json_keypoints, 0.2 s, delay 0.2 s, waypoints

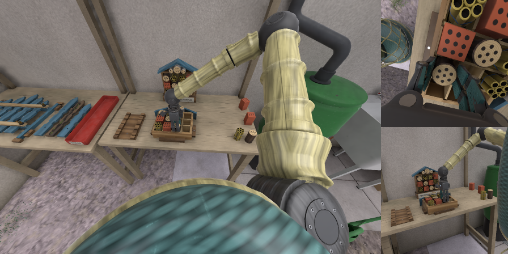R 662 -195 98, 0 0 -100, 87 -50 0, 50. Head -26 49. Camera 120 -35 737, 58 -29 -76, -44 -90 0
{"arm": {"points": [661.5, -194.6, 217.9, 631.4, -177.5, 97.8, 692.1, -212.2, 98.0]}, "head": [-0.455, 0.863]}

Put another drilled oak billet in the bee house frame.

{"arm": {"points": [661.8, -195.0, 217.7, 627.5, -175.6, 97.9, 695.1, -214.3, 97.6]}, "head": [-0.453, 0.863]}
